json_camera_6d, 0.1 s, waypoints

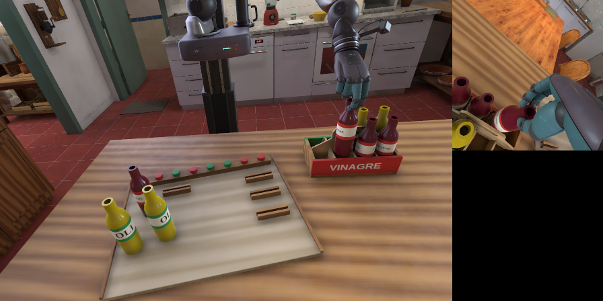R 348 -130 663, 12 81 58, -2 58 -81, 16, tips 15 29 124, 24 59 125, 5 60 125, -10 43 56, -22 42 51. Base. Camera 559, -12 -81 -58
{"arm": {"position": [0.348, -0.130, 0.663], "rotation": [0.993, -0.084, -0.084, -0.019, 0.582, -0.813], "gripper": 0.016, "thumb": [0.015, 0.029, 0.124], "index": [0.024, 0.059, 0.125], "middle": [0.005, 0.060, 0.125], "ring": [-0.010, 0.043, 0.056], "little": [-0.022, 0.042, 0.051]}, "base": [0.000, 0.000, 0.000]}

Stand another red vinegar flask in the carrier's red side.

{"arm": {"position": [0.349, -0.123, 0.668], "rotation": [0.993, -0.084, -0.086, -0.022, 0.582, -0.813], "gripper": 0.001, "thumb": [0.017, 0.050, 0.117], "index": [0.022, 0.049, 0.121], "middle": [0.006, 0.050, 0.121], "ring": [-0.011, 0.043, 0.055], "little": [-0.021, 0.040, 0.052]}, "base": [0.000, 0.000, 0.000]}
